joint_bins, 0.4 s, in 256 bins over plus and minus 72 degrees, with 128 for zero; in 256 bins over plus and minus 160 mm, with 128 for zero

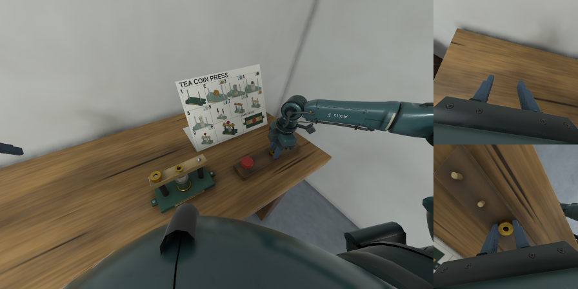R joints 89 62 -105 101 -93 74 -46, 449 -317 49, 0 2 -100, -100 6 0, 29. L joints 127 95 -119 114 -113 71 42, 450 497 206, 55 19 -81, 34 -94 1, 50. Torso joints 370. Base. Head -11 46. Camera 109 -15 499, 68 -13 -72, -18 -98 0

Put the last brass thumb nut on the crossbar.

137 124 128 135 132 135 102 1 128 128 128 128 128 128 128 117 128 128 128 128 128 128
